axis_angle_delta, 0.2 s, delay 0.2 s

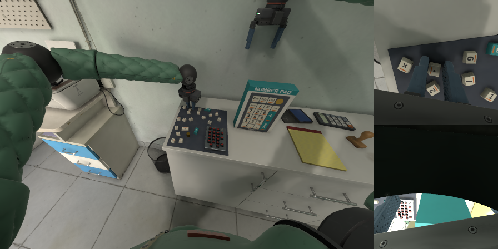R 742 -406 326, 0 0 -100, 0 -100 0, 110. L 732 -101 24, 16 -13 -98, -61 -79 0, 22. Camera 144 -12 465, 71 -8 -70, -11 -99 0

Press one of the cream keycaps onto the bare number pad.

right position: -0.1 0.0 0.0; rotation: -0.53 -0.84 -0.10 0.1
left position: 0.0 -0.1 -0.1; rotation: 1.00 0.09 0.01 0.3; gripper: 1.1
